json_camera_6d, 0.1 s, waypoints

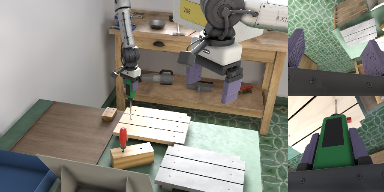R -68 -49 1786, -2 87 50, -78 -32 54, 42. L 143 -21 756, -2 87 50, -60 -41 69, 94. Base. Camera 1088, 2 -87 -50
{"right": {"position": [-0.068, -0.049, 1.786], "rotation": [-0.624, 0.380, -0.683, -0.782, -0.320, 0.535], "gripper": 0.042}, "left": {"position": [0.143, -0.021, 0.756], "rotation": [-0.802, 0.285, -0.525, -0.597, -0.408, 0.691], "gripper": 0.094}, "base": [0.000, 0.000, 0.000]}

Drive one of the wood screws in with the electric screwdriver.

{"right": {"position": [-0.068, -0.043, 1.789], "rotation": [-0.617, 0.375, -0.692, -0.787, -0.314, 0.532], "gripper": 0.032}, "left": {"position": [0.143, -0.020, 0.756], "rotation": [-0.802, 0.285, -0.525, -0.597, -0.408, 0.691], "gripper": 0.094}, "base": [0.000, 0.000, 0.001]}
